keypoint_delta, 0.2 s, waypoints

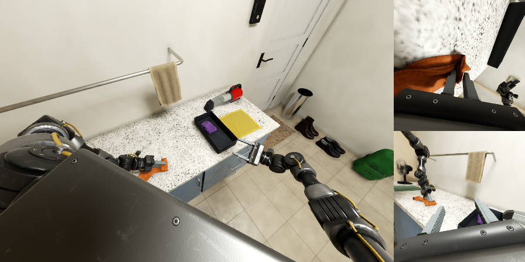R 216 601 364, -90 -9 42, 42 -38 82, 70. L -211 757 333, 74 62 25, 58 -79 20, 17. Base. Head 25 52. Camera 1040, 0 79 62, 100 0 0

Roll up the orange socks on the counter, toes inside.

R500500500 L491494495498502500498502500 B500500500 E499500
